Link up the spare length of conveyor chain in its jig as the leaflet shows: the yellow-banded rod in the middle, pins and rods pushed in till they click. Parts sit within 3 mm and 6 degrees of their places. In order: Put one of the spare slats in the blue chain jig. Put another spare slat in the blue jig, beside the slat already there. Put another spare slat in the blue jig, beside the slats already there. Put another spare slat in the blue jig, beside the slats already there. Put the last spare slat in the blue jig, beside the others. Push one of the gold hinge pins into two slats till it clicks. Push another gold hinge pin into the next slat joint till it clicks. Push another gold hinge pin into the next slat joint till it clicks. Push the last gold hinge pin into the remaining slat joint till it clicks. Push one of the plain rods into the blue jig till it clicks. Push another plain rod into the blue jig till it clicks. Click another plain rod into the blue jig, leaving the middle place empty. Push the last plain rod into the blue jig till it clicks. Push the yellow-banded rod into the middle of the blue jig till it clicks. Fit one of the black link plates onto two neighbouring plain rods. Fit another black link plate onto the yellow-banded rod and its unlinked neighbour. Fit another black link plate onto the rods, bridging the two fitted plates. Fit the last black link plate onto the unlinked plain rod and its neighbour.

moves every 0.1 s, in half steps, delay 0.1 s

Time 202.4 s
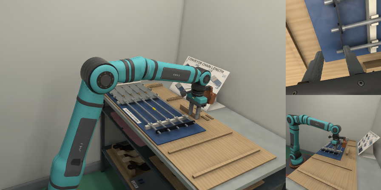C524 R579646527500600500451500587058

R525400452
R516430468
hold
hold
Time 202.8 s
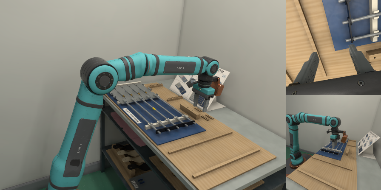C524 R583633521500600500451500587060

hold
R497496496
hold
hold
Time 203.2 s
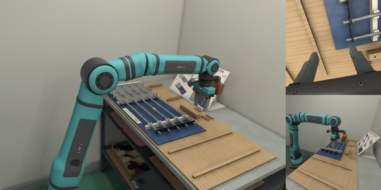C524 R583633521500600500451500587060

hold
hold
hold
hold
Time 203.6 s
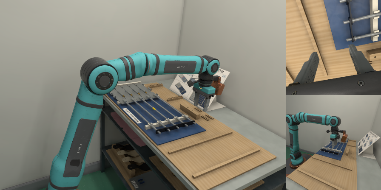C524 R583633521500600500451500587060

done
